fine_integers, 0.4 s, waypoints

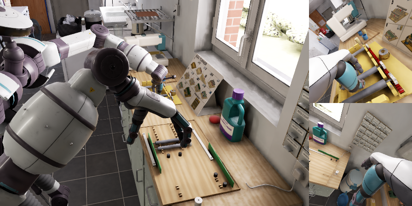R 621 -423 479, 0 0 -100, 100 0 0, 119, tips 21 -14 152, 30 130 154, 6 130 155. L 682 580 45, 1 1 -100, 21 -98 0, 25, tips 21 -36 153, 30 -81 155, 6 -81 154. Base. Camera 587 -962 922, 4 85 -52, 100 -4 1
62119,-42342,47931,-22186,-22199,-11,11900,2132,-1353,15193,2992,12961,15360,577,13027,15451,68236,58004,4529,-31191,-3287,-102,2454,2063,-3572,15267,2967,-8054,15468,580,-8076,15448,0,0,0

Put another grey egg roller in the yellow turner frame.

62115,-42341,47932,-22187,-22199,-12,11900,2126,-1344,15195,2996,12954,15362,572,13022,15453,68289,57079,8650,-31231,-3282,-140,2913,2164,-3271,15367,2967,-8256,15468,580,-8277,15448,19,-9,1
